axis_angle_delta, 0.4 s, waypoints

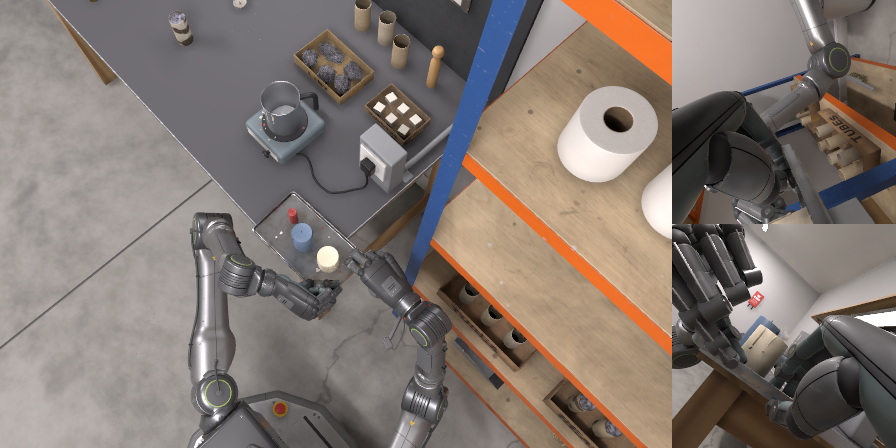R 560 237 10, 5 76 -65, -6 65 75, 9, tips 19 38 148, 27 65 149, 7 65 148, -12 51 68, -26 49 62. L 483 220 15, 89 -21 -40, 25 97 5, 0, tips 17 -46 148, 20 -61 149, 8 -54 74, -12 -51 67, -26 -49 61. Camera 267 -63 1448, 22 26 -94, 74 -67 -2

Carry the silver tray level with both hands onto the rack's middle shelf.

right position: -0.1 0.3 -0.1; rotation: -0.30 0.13 0.95 2.4; gripper: 0.0; thumb: 0.1 2.9 -1.1; index: -0.2 -1.3 -0.6; middle: -0.1 -1.0 -0.4; ring: 0.0 0.1 -0.2; little: 0.0 0.1 0.0
left position: 0.2 -0.4 -0.2; rotation: 0.10 0.90 -0.43 0.3; gripper: 0.0; thumb: 0.1 -2.9 -1.3; index: 0.6 2.8 -1.4; middle: 0.0 0.0 0.0; ring: 0.0 0.0 0.0; little: 0.1 0.1 0.1
